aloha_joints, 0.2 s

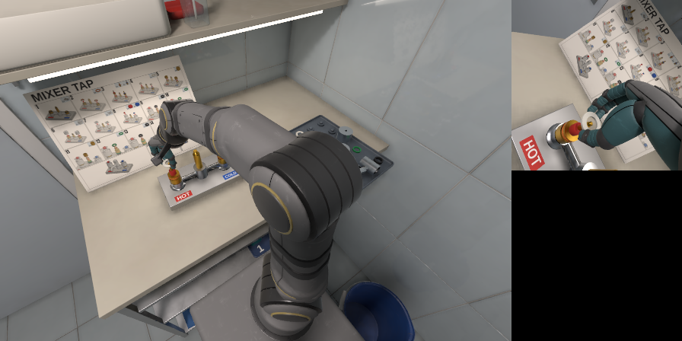R joints -50 -1 -44 114 15 32 -25, 483 75 129, 0 -1 -100, 94 34 0, 25, tips 13 20 105, 20 57 106, 6 58 105. Torso joints 463. Base. Head -34 50. Camera 3 115 591, 53 -36 -76, -56 -83 0
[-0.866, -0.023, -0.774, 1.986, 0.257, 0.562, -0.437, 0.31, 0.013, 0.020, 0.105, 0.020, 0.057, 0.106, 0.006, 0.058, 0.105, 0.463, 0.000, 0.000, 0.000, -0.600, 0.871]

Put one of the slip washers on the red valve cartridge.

[-0.858, 0.014, -0.778, 2.025, 0.343, 0.506, -0.515, 0.12, 0.014, 0.028, 0.103, 0.019, 0.053, 0.105, 0.006, 0.055, 0.104, 0.463, 0.000, 0.000, 0.000, -0.602, 0.872]
